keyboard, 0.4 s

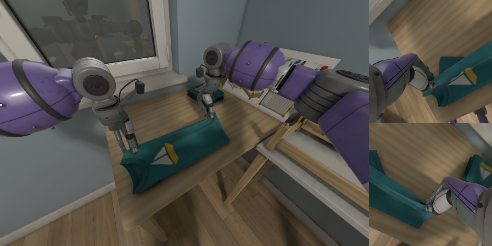R 104 324 397, 30 82 -49, -43 58 70, 0, tips 14 36 125, 21 49 125, 3 48 125, -12 47 121. L -159 323 234, 29 82 -49, 42 -57 -70, 0, tips 15 -36 125, 21 -51 125, 8 -50 126, -13 -47 121. Base. Head -12 42. Camera 1186, 0 67 74, 100 0 0

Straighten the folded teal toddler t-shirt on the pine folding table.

R> a5 f16 w9 L> a6 f16 w9
